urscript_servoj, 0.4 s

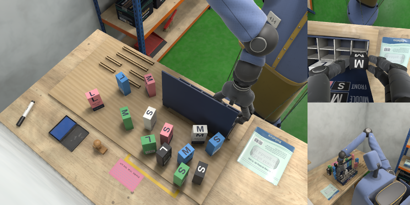R joints 127 9 -110 123 -58 23 97, 529 108 1040, 0 1 -100, -29 96 1, 49, tips 0 -36 176, 15 36 178, -15 36 178. Torso joints 648. Base. Camera 1016 328 1916, -28 -43 -86, -80 60 -5
servoj([2.2191, 0.1631, -1.9243, 2.1522, -1.0083, 0.3992, 1.7016])
rq_move(173)
set_thumb([0.000, -0.036, 0.176])
set_index([0.015, 0.036, 0.178])
set_middle([-0.015, 0.036, 0.178])
set_torso([0.648])
set_base([0.000, 0.000, 0.0000])

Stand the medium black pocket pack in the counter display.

servoj([2.2041, 0.1602, -1.9310, 2.1564, -1.0058, 0.3767, 1.7037])
rq_move(198)
set_thumb([0.000, -0.029, 0.175])
set_index([0.015, 0.030, 0.177])
set_middle([-0.015, 0.030, 0.177])
set_base([0.000, 0.000, 0.0003])
